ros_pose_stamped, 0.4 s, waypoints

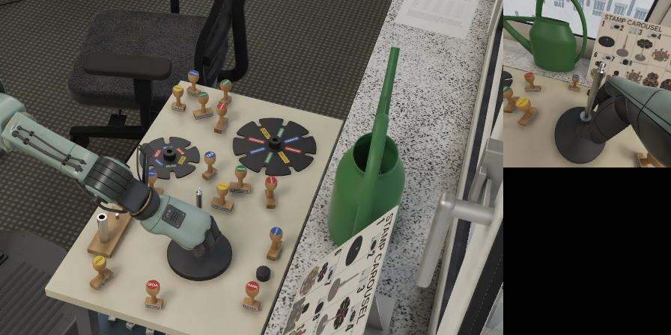R 608 79 796, -2 40 -92, 100 5 0, 16, tips 19 32 149, 20 81 150, 8 52 89, -13 48 79. Camera 1156 -827 2032, -31 64 -70, 88 47 4
pose: {position: {x: 0.6079, y: 0.0789, z: 0.7962}, orientation: {x: -0.675, y: -0.708, z: -0.143, w: 0.148}}
gripper: {position: 0.0156}
thumb: {thumb_x: 0.0191, thumb_y: 0.0319, thumb_z: 0.1488}
index: {index_x: 0.0201, index_y: 0.0807, index_z: 0.1504}
middle: {middle_x: 0.0081, middle_y: 0.0524, middle_z: 0.0895}
ring: {ring_x: -0.0134, ring_y: 0.0484, ring_z: 0.0794}

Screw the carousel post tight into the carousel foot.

pose: {position: {x: 0.6103, y: 0.0795, z: 0.7968}, orientation: {x: -0.487, y: -0.848, z: -0.104, w: 0.181}}
gripper: {position: 0.0157}
thumb: {thumb_x: 0.0193, thumb_y: 0.0314, thumb_z: 0.1488}
index: {index_x: 0.0200, index_y: 0.0809, index_z: 0.1496}
middle: {middle_x: 0.0080, middle_y: 0.0525, middle_z: 0.0897}
ring: {ring_x: -0.0134, ring_y: 0.0484, ring_z: 0.0795}
